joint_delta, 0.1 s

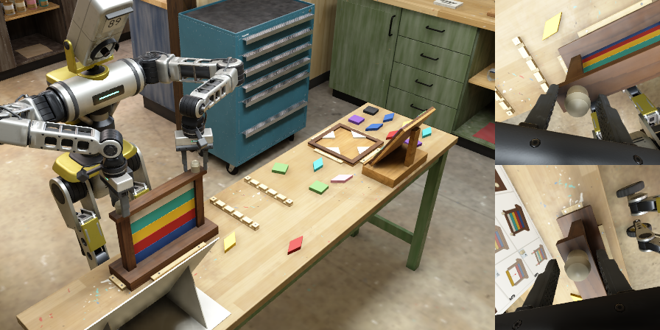R joints 124 46 -125 109 -70 75 153, 421 -210 270, 0 0 -100, -99 16 0, 50. L joints 96 27 -89 100 96 -93 -146, 426 70 269, 0 0 -100, -63 -78 0, 50. Torso joints 459. Base. Camera 1479 -854 1225, -55 61 -56, 74 67 1

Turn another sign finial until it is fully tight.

R506500503499506507498500 L508500500499508497500500 B500500500
